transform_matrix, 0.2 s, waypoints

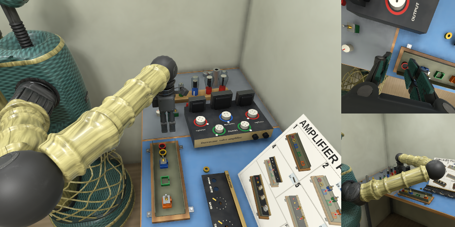R 553 -253 112, -1 0 -100, 0 -100 0, 44. Base. Camera 526 -875 685, 5 76 -64, 99 -11 -5
matrix: 1.000 -0.004 -0.006 0.553 -0.004 -1.000 -0.005 -0.253 -0.006 0.005 -1.000 0.112; gripper: 0.044
base: 0.000 0.000 0.000

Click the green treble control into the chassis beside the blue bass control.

matrix: 1.000 0.005 -0.002 0.570 0.005 -1.000 0.006 -0.196 -0.002 -0.006 -1.000 0.111
